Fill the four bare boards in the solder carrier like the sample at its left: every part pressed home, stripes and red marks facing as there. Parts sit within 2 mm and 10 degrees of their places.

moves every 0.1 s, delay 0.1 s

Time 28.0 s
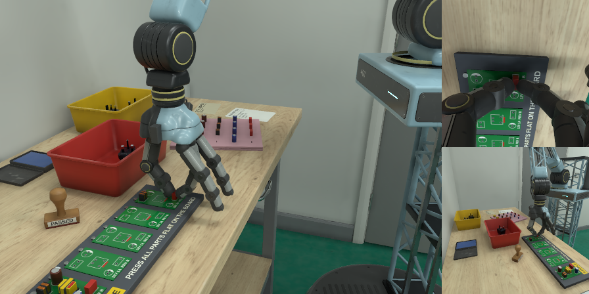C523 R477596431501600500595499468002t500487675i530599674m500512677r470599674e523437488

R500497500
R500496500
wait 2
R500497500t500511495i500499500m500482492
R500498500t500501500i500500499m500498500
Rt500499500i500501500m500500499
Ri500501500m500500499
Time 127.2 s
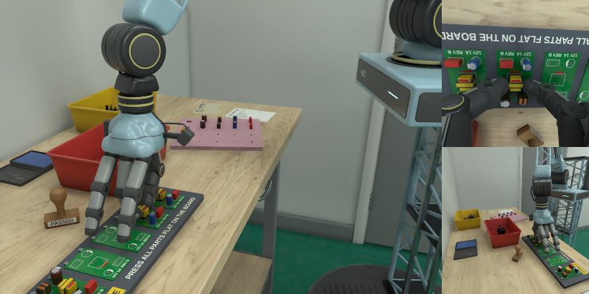C523 R464595414498600493467492406018t500479676i530606671m500520678r470606671e525438467

R500501500t500512496m500480492r500501499
R500502500t500520492i500499501m500470485r500498501
R500504500t500522491i500494503m500467484r500496502
R500506500i500492504r500493504
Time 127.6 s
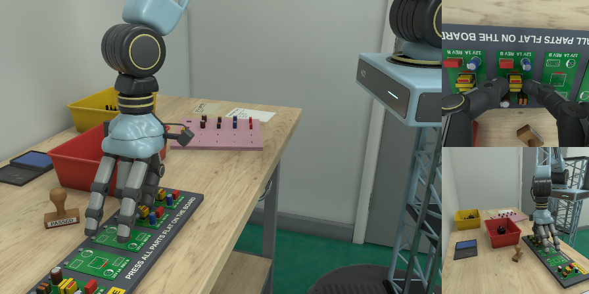C523 R463596414498600493467492406016t500479675i530606670m500519677r470606671e525439466

R500507500i500493504m500467484r500492504
R500508500i500495503
Ri500496502r500495502
hold
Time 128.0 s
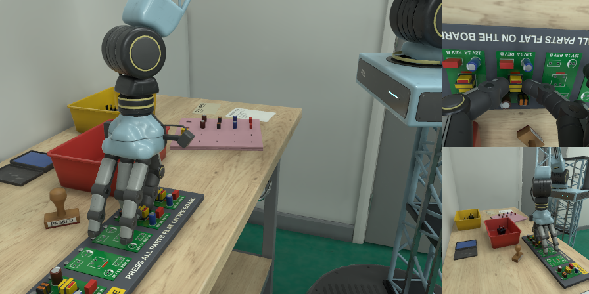C523 R463596415498600493467492406015t500480675i530598675m500519677r470598675e524439466

R500502499
R501498499
R501498500
hold
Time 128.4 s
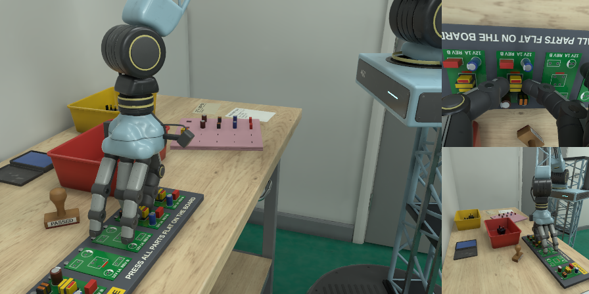C523 R463596414498600493467492406016t500480675i530595676m500519677r470595676e525439466

hold
R500499500t500511496m500482493
R500500500t500499500m500499500
Rm500501500
hold
R500499500t500500499
R500497500t500499500m500501500
R500493500
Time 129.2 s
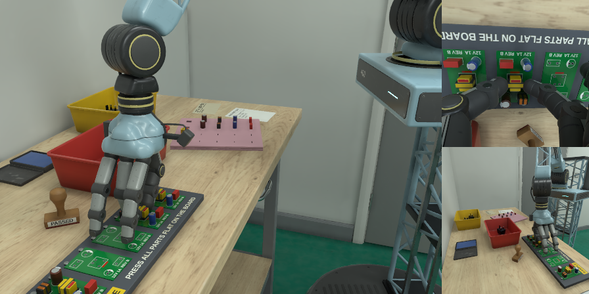C523 R463596414498600493467492406020t500477675i530595676m500521678r470595676e525439467

R501490500
R500488500i500502499r500502499
R500489500t500499500i500515492r500514492
R500493500i500520489m500501500r500517491
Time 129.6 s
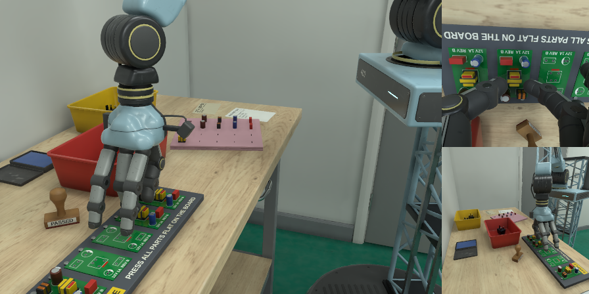C523 R463591414498600492467492406022t500477676i530596675m500521678r470596675e526436467

Rt500498500i500519488r500516490
Ri500514489r500513491
Ri500510492r500512491
R500500501t500501500i500507494m500499500r500510492
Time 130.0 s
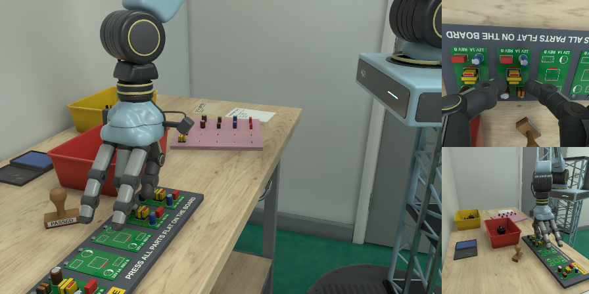C523 R464590414498600492467492406024t500475676i530619661m500522678r470617663e527436468

R500499506t500504500m500496500
R500498512
R500495523501500500500t500504500m500496500
R499494533t500504500m500495500
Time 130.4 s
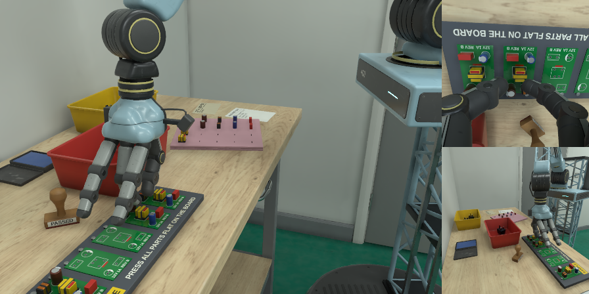C523 R464590418498600493467492406018t500478676i530621661m500519678r470624657e527435469

R499493538501500500500t500504500
R499494537501499499500t500504500m500495500
R500496527501499499500t500504500m500495500
R500497516501500500500t500504500m500495500
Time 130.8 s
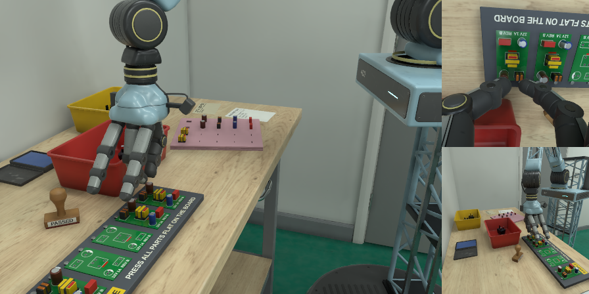C523 R463587434498600494467494406008t500483676i530620661m500514678r470625657e529431478

R500498507t500504500m500495500
Rt500504500m500495500
Rt500504500
Rt500504500
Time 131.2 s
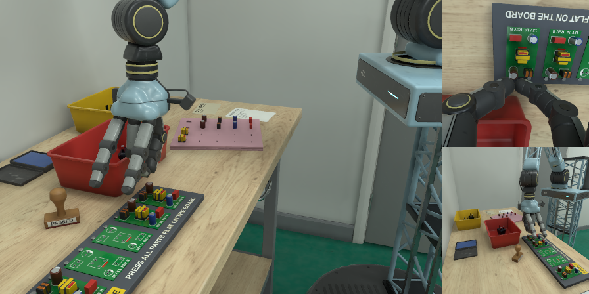C523 R463586436498600495467494406000t500487676i530620661m500508678r470625657e530430480

Rt500502499m500496498r500500501
Rt500503499i500501499m500494498r500496504
R500501500i500499500r500493506
R500505501i500499501m500494498r500493506
R501510501i500499500r500493505
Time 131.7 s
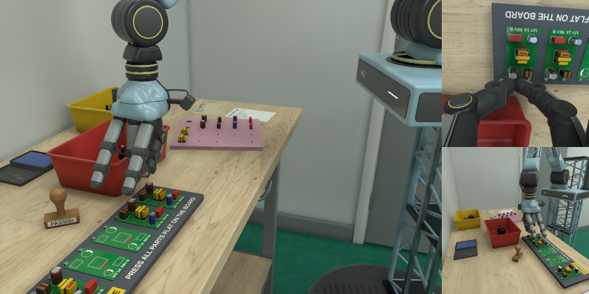C523 R463586436498600495467495406000t500488676i530618663m500508678r470621660e530430480

R501511500i500501499r500494505
R500509500r500494504
R499507501i500496503m500495498
R500507501t500502499r500498501
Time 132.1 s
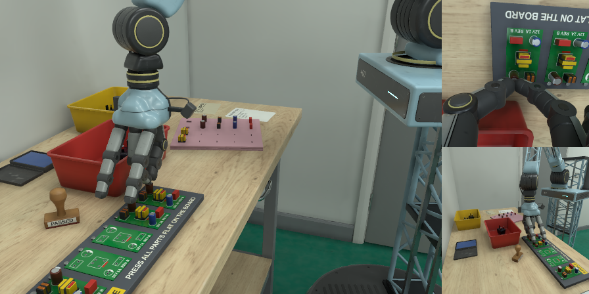C523 R463591436498600495467495406000t500488676i530617663m500507678r470614666e528432479

R500509501m500496498r500499501
R500512501i500498501
R501514501t500506497m500492497r500499500
R501515502t500514493i500498501m500480491r500499500
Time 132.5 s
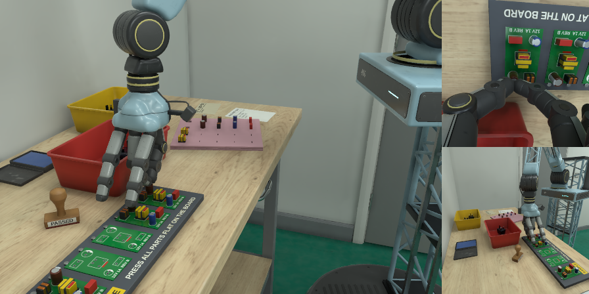C523 R463592436498600494467494406000t500487676i530612667m500506676r470611668e527433479

Rt500522489i500494504m500469483r500496502
Rt500522490i500492505m500468483r500492505
Ri500492505r500492505
Ri500492504r500492505
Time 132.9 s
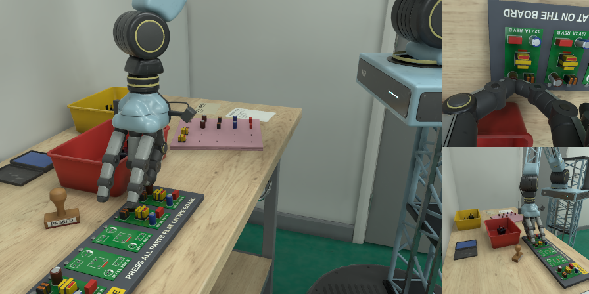C523 R463592436498600494467494406000t500489674i530607670m500506675r470607670e527434479

Rt500498502i500520485m500504503r500521485
Rt500501502m500501503
hold
R500509501t500502501
